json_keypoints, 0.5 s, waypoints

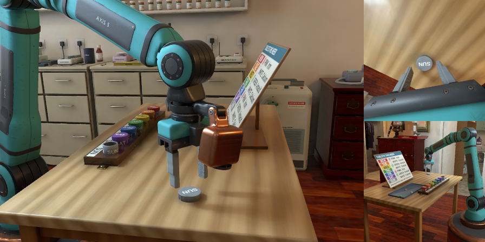R 560 -448 806, 0 0 -100, 87 50 0, 60. Camera 489 -1068 1091, 9 96 -26, 99 -10 -3
{"arm": {"points": [559.5, -447.5, 926.3, 525.0, -467.6, 806.2, 594.2, -427.4, 806.3]}}

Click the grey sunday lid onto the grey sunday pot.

{"arm": {"points": [559.9, -447.9, 894.5, 525.4, -467.9, 774.5, 594.7, -427.8, 774.6]}}
